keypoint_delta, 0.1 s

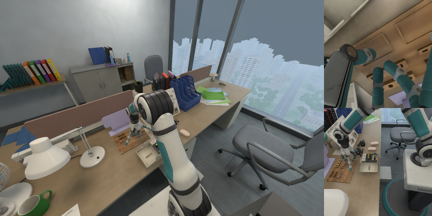R -195 700 576, 1 100 0, -62 1 79, 20, tips 0 -18 147, 112 -37 130, 10 14 147, -10 15 146, -112 -37 129. Base. Camera 1550, 0 60 80, 100 0 0

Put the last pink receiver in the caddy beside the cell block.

R451501497494500504501499498t500501500i500500499m500500500r500500500l501500501 B500500500
